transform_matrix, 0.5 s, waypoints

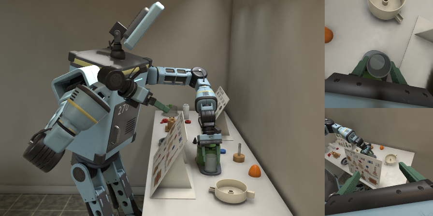R 346 -253 424, 43 71 -56, 86 -52 0, 110. L 464 144 71, 21 -35 -92, -85 -52 0, 58. Base. Camera 787 -1248 714, -37 89 -26, 92 39 1
right matrix: 0.290 0.855 0.429 0.346 0.482 -0.518 0.707 -0.253 0.827 0.002 -0.562 0.424; gripper: 0.110
left matrix: 0.479 -0.853 0.207 0.464 -0.780 -0.522 -0.346 0.144 0.403 0.004 -0.915 0.071; gripper: 0.058
base: 0.000 0.000 0.000

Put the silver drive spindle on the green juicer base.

left matrix: 0.479 -0.853 0.207 0.464 -0.780 -0.522 -0.346 0.144 0.403 0.004 -0.915 0.078; gripper: 0.071
